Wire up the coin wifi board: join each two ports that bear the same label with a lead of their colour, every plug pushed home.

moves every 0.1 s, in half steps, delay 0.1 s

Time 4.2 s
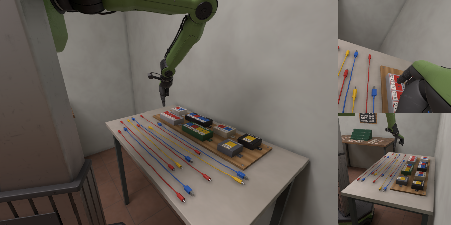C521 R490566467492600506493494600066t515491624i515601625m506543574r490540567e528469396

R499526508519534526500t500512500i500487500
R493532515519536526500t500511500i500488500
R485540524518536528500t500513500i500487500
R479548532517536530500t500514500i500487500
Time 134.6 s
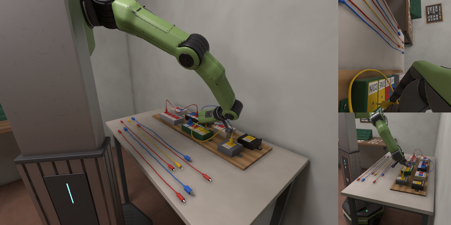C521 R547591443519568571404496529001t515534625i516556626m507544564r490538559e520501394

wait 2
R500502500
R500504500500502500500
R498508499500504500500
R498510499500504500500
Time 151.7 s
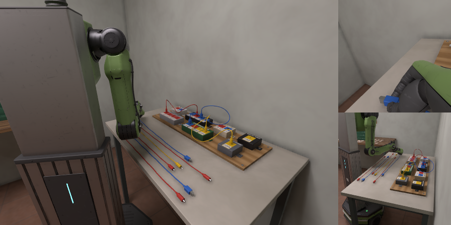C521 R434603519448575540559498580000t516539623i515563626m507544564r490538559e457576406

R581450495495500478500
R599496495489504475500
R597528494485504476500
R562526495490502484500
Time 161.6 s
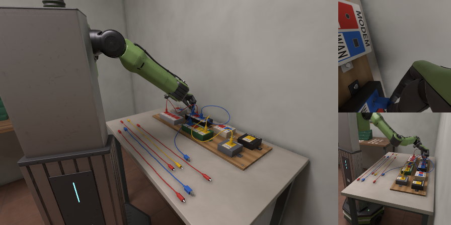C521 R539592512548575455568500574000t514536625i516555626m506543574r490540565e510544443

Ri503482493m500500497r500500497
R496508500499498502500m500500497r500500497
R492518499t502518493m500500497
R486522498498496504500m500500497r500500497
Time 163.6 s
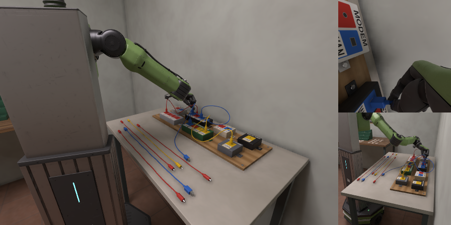C521 R540592512551575458566498575000t511546622i519550625m506545563r490544556e512543441

R487502505t504489501i497507500m500498507r500497506
R487500505501498503500t506483502i498516501m500498508r500498506
R486494507t507482502i498516501m500498505r500498507
R488486508500500500500t505486501i498512500m500499503r500499505
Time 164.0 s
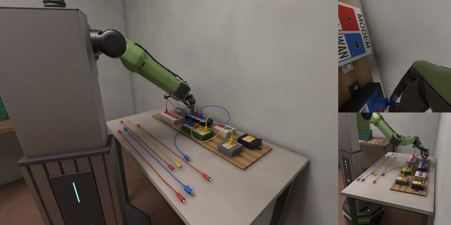C521 R538592512550576458565499576002t513534624i516559625m506543570r490541561e511544441

R490474507t501495500i499504500m500500502
R490468507499502497500t499500500
R496478505m500501502
R499492502500502500500
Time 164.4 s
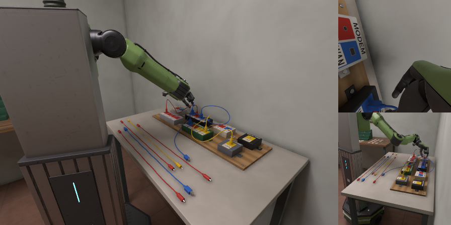C521 R536586514551575458565498576013t515526624i515567626m507542572r490540566e511543444

Rt500501500
Rm500501501
hold
R498500499
hold
R499500497
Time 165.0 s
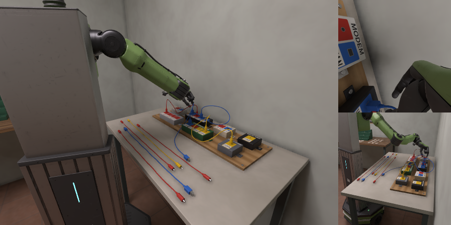C521 R536586514550575457566498575013t515527624i515567626m507543574r490540566e511543444

hold
hold
hold
R497496501
R497486501e500486500
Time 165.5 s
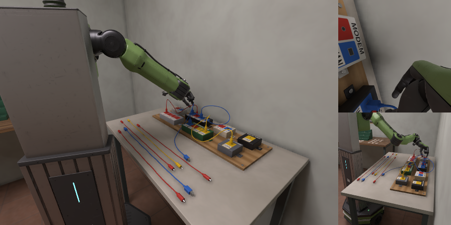C521 R536586514550575457566498575013t515527624i515567626m507543574r490540566e511543444

R500472500e500470500
R501458498e501458498
R501448498e502452501
R500440500e504450502
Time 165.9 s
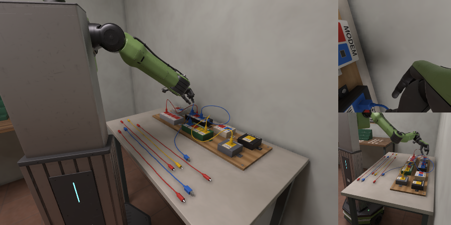C521 R536579514550575457566498575013t515527624i515567626m507543574r490540566e511538444

R500448500e502452501
R500454500e500454500
R501454498e500454500
R501452498e500454500
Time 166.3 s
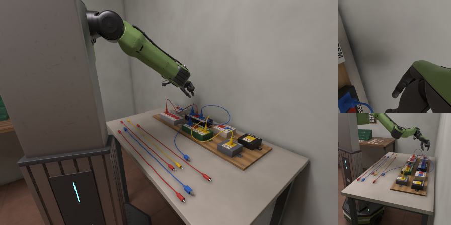C521 R536568514551575457566498575013t515527624i515567626m507543574r490540566e511527444

R501452498e500454500
R498454499e500454500
R500460500e499458497
R500474500e499466497
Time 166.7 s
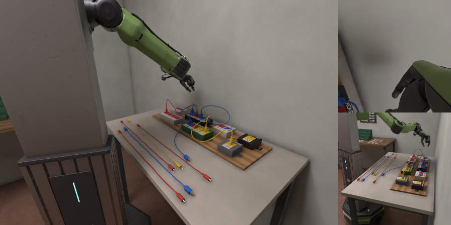C521 R536558514551575457566498575013t515527624i515567626m507543574r490540566e511515444

R501490498
hold
R500500500
hold
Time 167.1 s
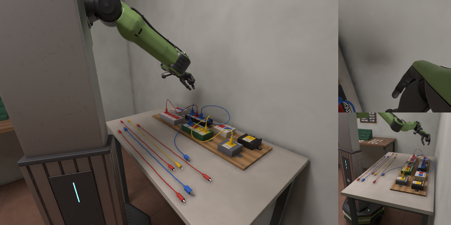C521 R536557514550575457566498575013t515527624i515567626m507543574r490540566e511513443

hold
B500500498
B497500491
B493500479
B489500464
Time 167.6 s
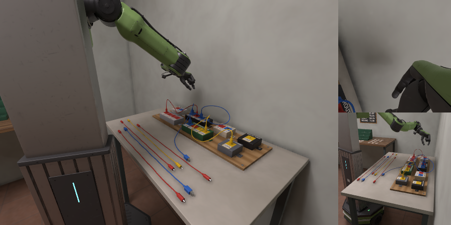C521 R537556513550575457567498574013t515527624i515567626m507543574r490540566e511513442

R502498495 B486501451
B482501440
R502500496 B479501432
B478502427
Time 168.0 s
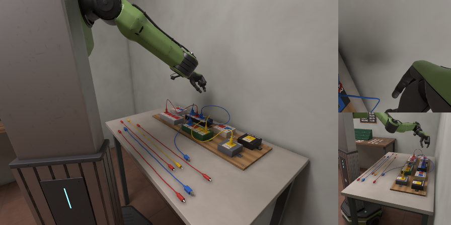C521 R553556488544575450576498565013t515527624i515567626m507543574r490540566e518513422

B477502424
R499498497500500500500 B477502425
B478502430
B480501436
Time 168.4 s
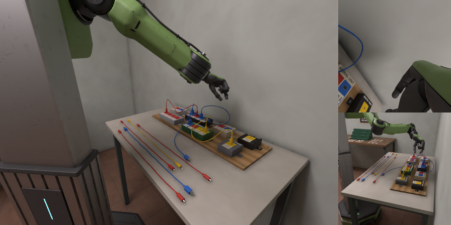C521 R572557439530575441590498544013t515527624i515567626m507543574r490540566e522513380

R497498503 B483501445
B486501454
B490501466
R500500504 B495500482
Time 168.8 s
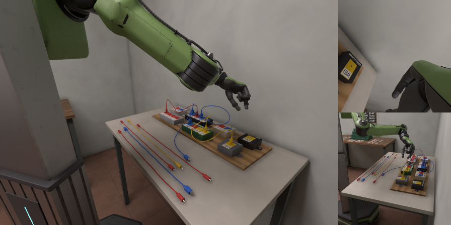C521 R577556406521575437596498530013t515527624i515567626m507543574r490540566e519513358

hold
R499500506
hold
hold
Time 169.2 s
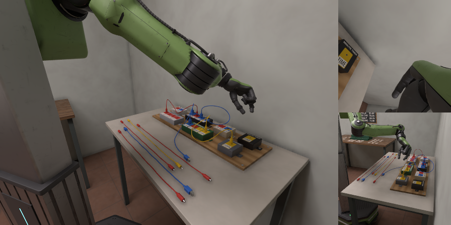C521 R578557403520575437596498528013t515527624i515567626m507543574r490540566e519513357

hold
hold
hold
hold
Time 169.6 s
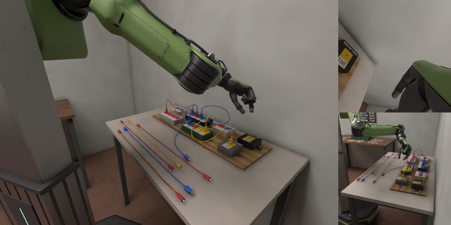C521 R578556402520575437596498528013t515527624i515567626m507543574r490540566e519513357

R490520508484486517500
R479538517469472534500
R477538521459466543500
R482526520455464546500
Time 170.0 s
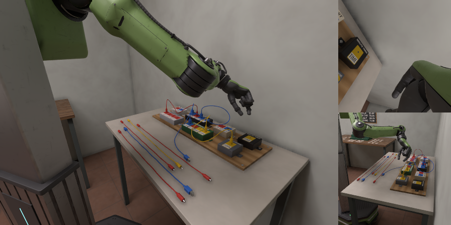C521 R576560404517570431592513536013t515527624i515567626m507543574r490540566e517517361

R484518521454462549500
R482516520456462553500
R478518519460464554500
R474520519462464555500
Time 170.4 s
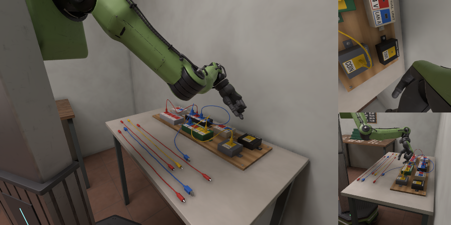C521 R571565408517548414564562546013t515527624i515567626m507543574r490540566e513523377

R469520521465462557500
R466522522469462558500
R469522521473462560500
R469520519475462561500
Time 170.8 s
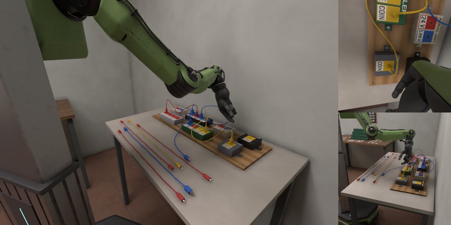C521 R566568411522535409525588540013t515527624i515567626m507543574r490540566e511524387

R473516516476460562500
R476514509478460563500
R482512501480462563500
R485510493482462564500
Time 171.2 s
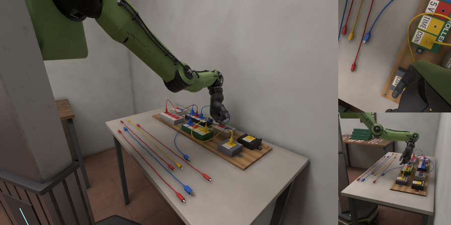C521 R561572414533532411473594523013t515527624i515567626m507543574r490540566e509522400

R490508484486462564500
R488512477488462565500
R484520473490462566500
R473530472494462566500
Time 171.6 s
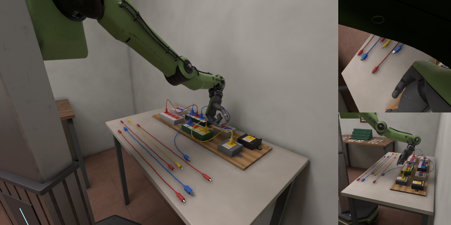C521 R558574411541539417430571500013t515527624i515567626m507543574r490540566e509517407

R451548482495460564500
R431562493499460561500
R412572504499462555500
R404572513501468547500
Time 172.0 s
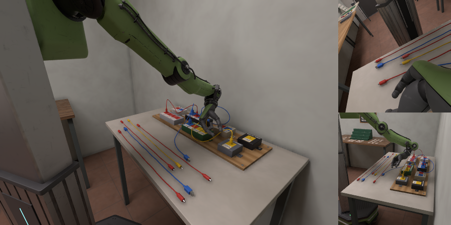C521 R546587408540558429408528471013t515527624i515567626m507543574r490540566e503521411

R400568518502472538500
R406560519503476532500
R421546515504482524500
R440534510503488517500
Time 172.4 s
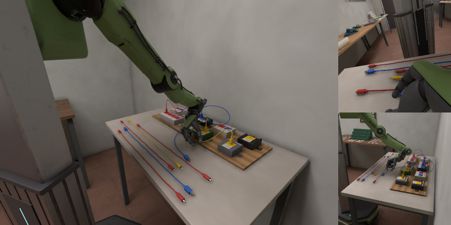C521 R528600411536569437411505454013t515527624i515567626m507543574r490540566e494527411

R466518507502494510500
R489506504
hold
hold
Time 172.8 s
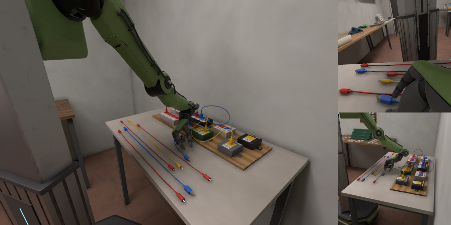C521 R519604413534573440414499449013t515527624i515567626m507543574r490540566e489530411

hold
hold
hold
R502500501
hold
